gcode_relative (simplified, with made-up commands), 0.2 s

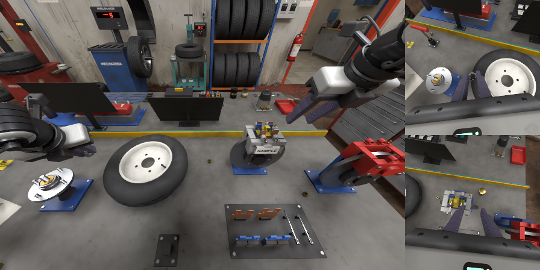R 479 -291 1129, 43 0 -91, 1 -100 0, 50. L 451 392 1014, 49 27 -83, 48 -88 0, 23. Base. Head 0 43. Camera 153 0 1366, 73 0 -68, 0 -100 0

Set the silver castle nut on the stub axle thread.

T2 G91 G1 X-9.3 Y27.6 Z-1.8 A-0.1 B-0.1 C8.4 S0.0
